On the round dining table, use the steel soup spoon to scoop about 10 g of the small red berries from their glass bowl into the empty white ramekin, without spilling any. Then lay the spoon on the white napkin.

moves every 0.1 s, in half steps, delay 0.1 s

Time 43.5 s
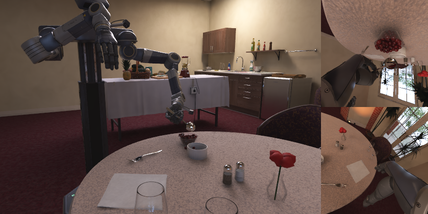C511 R454503461500600500539500408096t515488623i521606624m504606625r487607622l472604602e373486485 L525566511525478406556423532000t521451620i521443623m508467595r489456610l472417609e518501623

L494518489496484494500
L494522498
L498518504503500499500
L497512503507500499500
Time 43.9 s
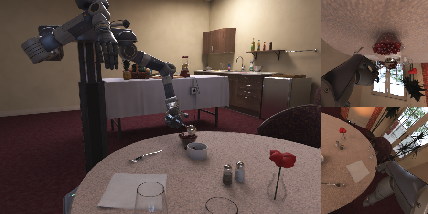C511 R454503461500600500539500408096t515488623i521606624m504606625r487607622l472604602e373486485 L524570509535474410547422541000t521451620i521443623m508467595r489456610l472417609e511514627

L496506505512500498500
L495502507514500497500
L495502507519500497500
L496502505519500495500
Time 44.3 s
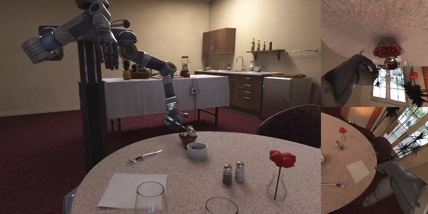C511 R454503461500600500539500408096t515488623i521606624m504606625r487607622l472604602e373486485 L524573510535481408546418535000t521451620i521443623m508467595r489456610l472417609e512513627

L495504502519500495500
L495504502521500496500
L493504501523500497500
L492504499524500495500
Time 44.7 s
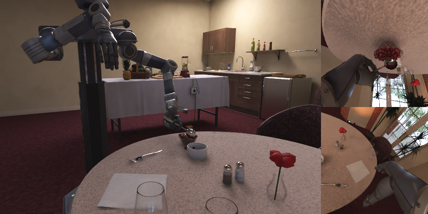C511 R454503461500600500539500408096t515488623i521606624m504606625r487607622l472604602e373486485 L523575510534494406543412521000t521451620i521443623m508467595r489456610l472417609e514509626

L494504498524500495500
L494504500526500494500
L494504500528500495500e523468462
L492504499530500495500
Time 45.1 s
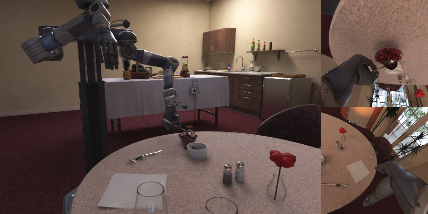C511 R454503461500600500539500408096t515488623i521606624m504606625r487607622l472604602e373486485 L522577510534511407540408504000t521451620i521443623m508467595r489456610l472417609e517505623

L494506498533500494500
L494506498534500492500
L494506498534500492500e521448424
L493504495533500494500
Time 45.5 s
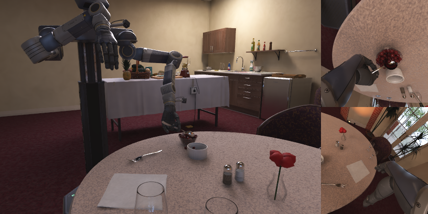C511 R454503461500600500539500408096t515488623i521606624m504606625r487607622l472604602e373486485 L521579510535531412535408481000t521451620i521443623m508467595r489456610l472417609e522496611

L497504492531500494500
L495504491528500495500
L495504491526500494500
L495504491526500494500
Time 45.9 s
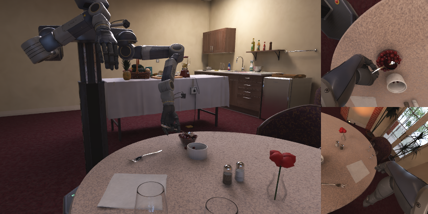C511 R454503461500600500539500408096t515488623i521606624m504606625r487607622l472604602e373486485 L521581508537549421531414460000t521451620i521443623m508467595r489456610l472417609e524486595

L498502490526498496500
L496502490524498495500
L496504490526500494500
L495504491528502495500
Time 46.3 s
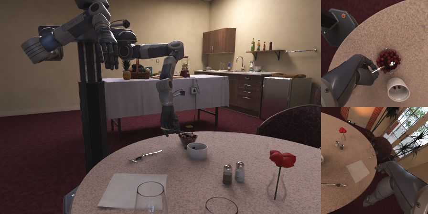C511 R454503461500600500539500408096t515488623i521606624m504606625r487607622l472604602e373486485 L521583507540562433527422444000t521451620i521443623m508467595r489456610l472417609e523483581

L496502494529502493500
L496502494530502491500
L495502496531504489500
L494502500533508490500
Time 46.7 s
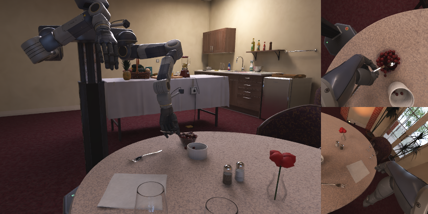C511 R454503461500600500539500408096t515488623i521606624m504606625r487607622l472604602e373486485 L520584505543573447522435427000t521451620i521443623m508467595r489456610l472417609e518483569

L494500500533508490500
L496500500531508489500
L496500500530506491500e468524456
L496498500529506493500e472536464
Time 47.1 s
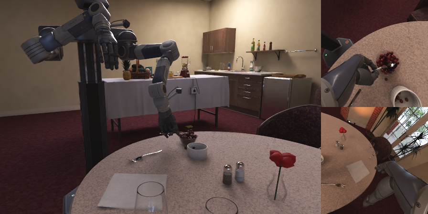C511 R454503461500600500539500408096t515488623i521606624m504606625r487607622l472604602e373486485 L519585505546581463513453413000t521451620i521443623m508467595r489456610l472417609e512485557

L497498503527504492500
L497498503526504494500
L497496503526504494500
L497492503524504495500
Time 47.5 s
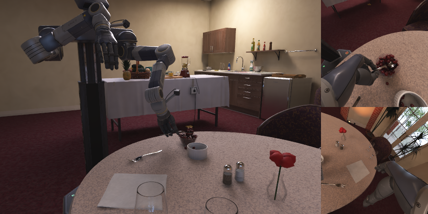C511 R454503461500600500539500408096t515488623i521606624m504606625r487607622l472604602e373486485 L519585506549585480507473404000t521451620i521443623m508467595r489456610l472417609e505491549

L497488503522504494500
L498484504519502495500
L498480504517502496500
L498478504515502495500
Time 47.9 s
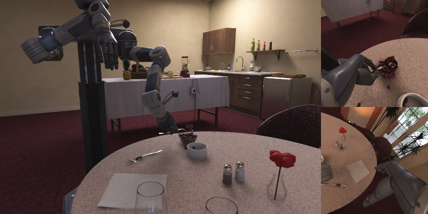C511 R454503461500600500539500408096t515488623i521606624m504606625r487607622l472604602e373486485 L519583507552585493504490401000t521451620i521443623m508467595r489456610l472417609e499494543

L497484501
L497494501503500499500
L499498502
hold
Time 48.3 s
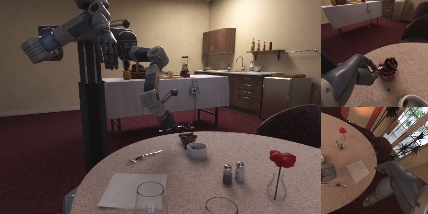C511 R454503461500600500539500408096t515488623i521606624m504606625r487607622l472604602e373486485 L519580507553585499503497400000t521451620i521443623m508467595r489456610l472417609e497494541

hold
hold
hold
L498498504
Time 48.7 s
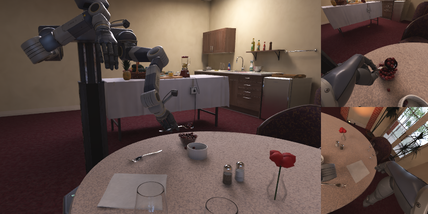C511 R454503461500600500539500408096t515488623i521606624m504606625r487607622l472604602e373486485 L519580507553585499503497400000t521451620i521443623m508467595r489456610l472417609e497494541

hold
hold
hold
L500496496500504500500
L499494487499506497500
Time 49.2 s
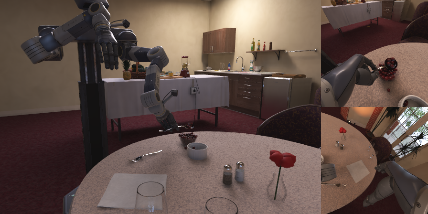C511 R454503461500600500539500408096t515488623i521606624m504606625r487607622l472604602e373486485 L519580507553585499503497400000t521451620i521443623m508467595r489456610l472417609e497494541

L500494478499510497500
L501496472499514497500
L501496466500518496500
L502496460498520495500e476514485
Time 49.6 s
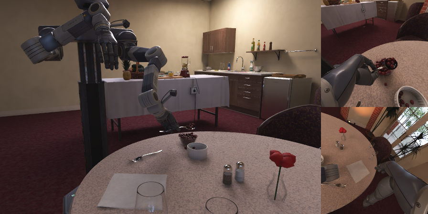C511 R454503461500600500539500408096t515488623i521606624m504606625r487607622l472604602e373486485 L520580501554584493494496400000t521451620i521443623m508467595r489456610l472417609e494494539

L503496458498522495500e479520489
L504498458498522495500e477518488
L504502458497522497500e479520489
L503506458499522497500e474526489
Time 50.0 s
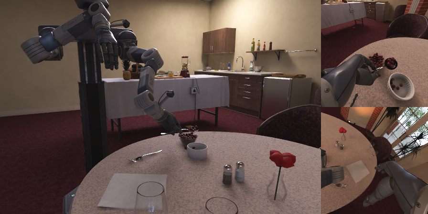C511 R454503461500600500539500408096t515488623i521606624m504606625r487607622l472604602e373485485 L521580491555582483477495403000t521451620i521443623m508467595r489456610l472417609e490497537

L504510458499522497500e472526490
L504514460498520499500
L502512468498516499500
L500510478498512499500
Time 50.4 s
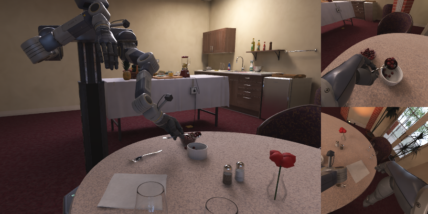C511 R454503461500600500539500408096t515488623i521606624m504606625r487607622l472604602e373485485 L522583481552581475463495407000t521451620i521443623m508467595r489456610l472417609e484501535

L498516488495508502500
L496524498492502508500
L495520502489500511500
L496512500487500514500
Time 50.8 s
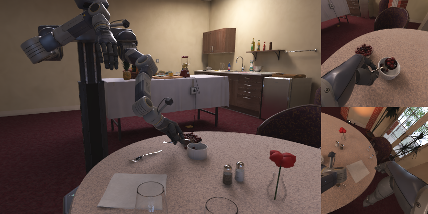C511 R454503461500600500539500408096t515488623i521606624m504606625r487607622l472604602e373485485 L522587479548582469459490409000t521451620i521443623m508467595r489456610l472417609e482504534

L497504501483500521500
L498498504481500525500
L498492504482500523500
L497490501483500521500
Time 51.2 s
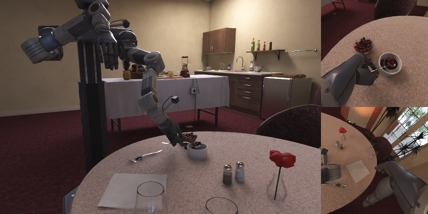C511 R454503461500600500539500408096t515488623i521606624m504606625r487607622l472604602e373485485 L521588478535584459462473412000t521451620i521443623m508467595r489456610l472417609e492500539

L499490502483500519500
L499492502486500518500
L499492502486500518500
L498492504486500518500
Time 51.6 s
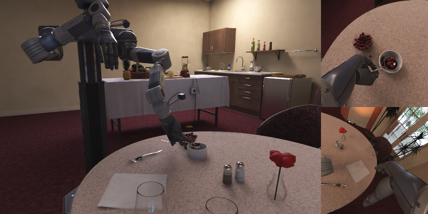C511 R454503461500600500539500408096t515488623i521606624m504606625r487607622l472604602e373485485 L520587477523583449467457416000t521451620i521443623m508467595r489456610l472417609e501497546

L500490504486500518500
L500490504486502518500
L500490504483502521500
L502488505481500525500
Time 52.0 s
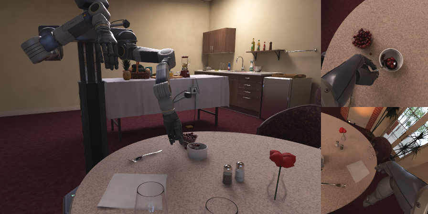C511 R454503461500600500539500408096t515488623i521606624m504606625r487607622l472604602e373485485 L520585477511579440474444422000t521451620i521443623m508467595r489456610l472417609e508495554

L502488505480500526500
L502488505478500526500
L504488506478500526500
L504488506481500525500
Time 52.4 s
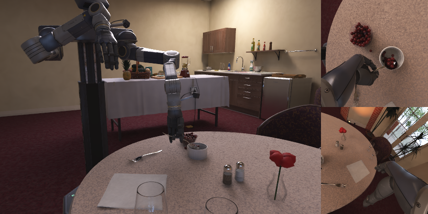C511 R454503461500600500539500408096t515488623i521606624m504606625r487607622l472604602e373485485 L521583478497569428487428432000t521451620i521443623m508467595r489456610l472417609e515497565

L504488506481500525500
L504488506478500526500
L505490509478500526500
L507490509478500527500
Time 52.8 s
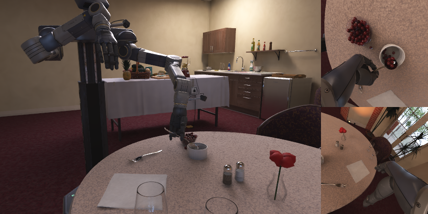C511 R454503461500600500539500408096t515488623i521606624m504606625r487607622l472604602e373485485 L522580478484555418503417444000t521451620i521443623m508467595r489456610l472417609e518503576

L509488510476500527500
L507490509476500527500
L507490509478500527500
L507490509478502527500
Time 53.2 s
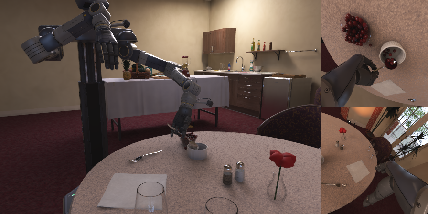C511 R454503461500600500539500408096t515488623i521606624m504606625r487607622l472604602e373485485 L524577480475536410521411459000t521451620i521443623m508467595r489456610l472417609e517511585

L509492510478502527500
L509494510478500526500
L507492509479500524500
L507492509482500523500
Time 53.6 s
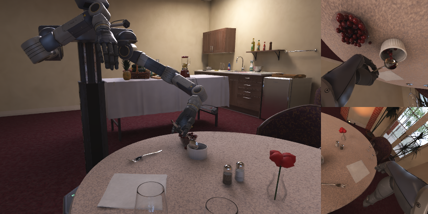C511 R454503461500600500539500408096t515488623i521606624m504606625r487607622l472604602e373486485 L526575482469515406540412473000t521451620i521443623m508467595r489456610l472417609e514519587

L501494507490500513500
L498496504497500503500
hold
hold
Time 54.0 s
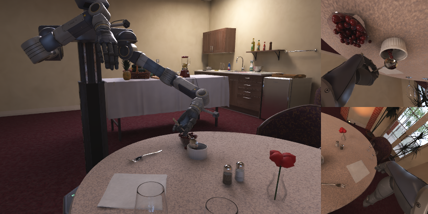C511 R454503461500600500539500408096t515488623i521606624m504606625r487607622l472604602e373486485 L527574483468506405547414479000t521451620i521443623m508467595r489456610l472417609e512522586

hold
hold
L496498500
hold
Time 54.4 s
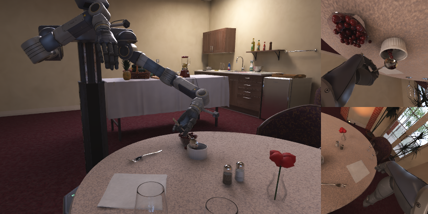C511 R454503461500600500539500408096t515488623i521606624m504606625r487607622l472604602e373486485 L527574483468506405547414479000t521451620i521443623m508467595r489456610l472417609e512522586

L496498500
hold
hold
hold
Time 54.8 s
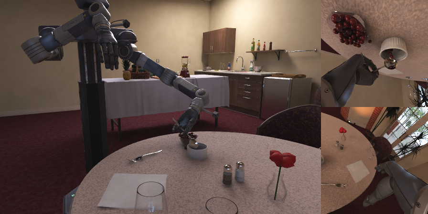C511 R454503461500600500539500408096t515488623i521606624m504606625r487607622l472604602e373486485 L527574482468506405547414479000t521451620i521443623m508467595r489456610l472417609e512522586

hold
hold
R481498503 L497474501500504496500
R464498504 L497452501499508491500
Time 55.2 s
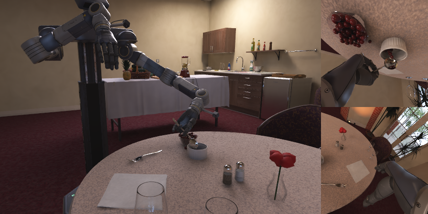C511 R454503461500600500539500408096t515488623i521606624m504606625r487607622l472604602e373486485 L527574482468506406546414479000t521451620i521443623m508467595r489456610l472417609e512522586

R444500505 L497440501495514485500
R428500506 L497440497494520478500
R423498507 L494452489496522474500
R424498505e437514495 L486470481496524474500
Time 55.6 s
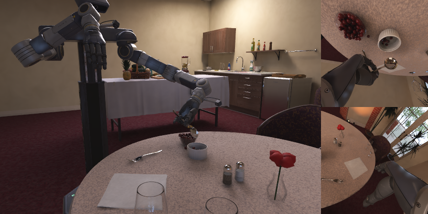C511 R441503462500600500539500408096t515488623i521606624m504606625r487607622l472604602e363489483 L526562482458508410532408477000t521451620i521443623m508467595r489456610l472417609e516516588

R424500505e438512498 L479480474494524474500
R426500506e441512501 L476484468494524474500
R426498506e431496504 L474484465494524474500
R425498508e413480507 L474484465494524474500
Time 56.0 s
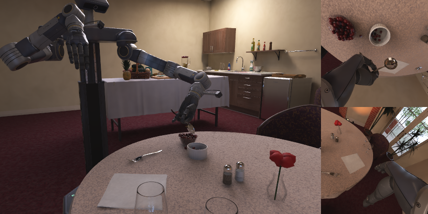C511 R425503463500600500539500408096t515488623i521606624m504606625r487607622l472604602e349492483 L522558476444515419508403477000t521451620i521443623m508467595r489456610l472417609e517511582

R423498507e415480512 L473484467494524474500
R423498507e423490518 L476484470494522474500
R425498508e421488523 L478482471494522474500
R428500506e428494526 L477482473495524472500
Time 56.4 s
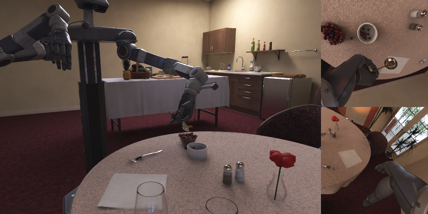C511 R409503465500600500539500408096t515488623i521606624m504606625r487607622l472604602e331489485 L516555469433523429485403482000t521451620i521443623m508467595r489456610l472417609e517506574

R426500506e436508529 L479482474495524472500
R428498506e444516531 L479482472494524474500
R441498506e452514527 L479482472494524474500
R459500504 L477482473494522474500
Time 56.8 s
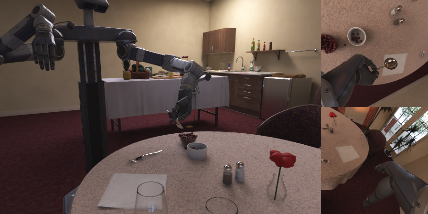C511 R393503466500600500539500408096t515488623i521606624m504606625r487607622l472604602e316490492 L511552463427535441462408492000t521451620i521443623m508467595r489456610l472417609e515501567

R479500504 L477482473494522474500
L479484474496524474500
R499498502 L479484474494524474500
L477484473494524474500
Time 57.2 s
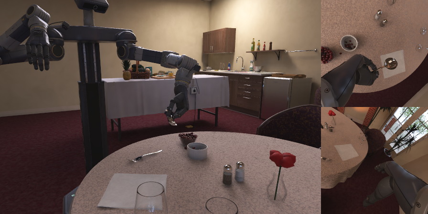C511 R389503466500600500539500408096t515488623i521606624m504606625r487607622l472604602e311491495 L506549457426548453444417504000t521451620i521443623m508467595r489456610l472417609e513496560

L477484473494524474500
L477486473494522474500
L477486473494522474500
L476486475494524474500
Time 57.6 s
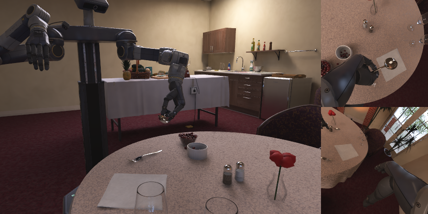C511 R389503466500600500539500408096t515488623i521606624m504606625r487607622l472604602e311491495 L501547450429561464431431519000t521451620i521443623m508467595r489456610l472417609e509492554

L476486475494524474500
L476486475494524474500
L477488473494524474500
L477488473494522474500
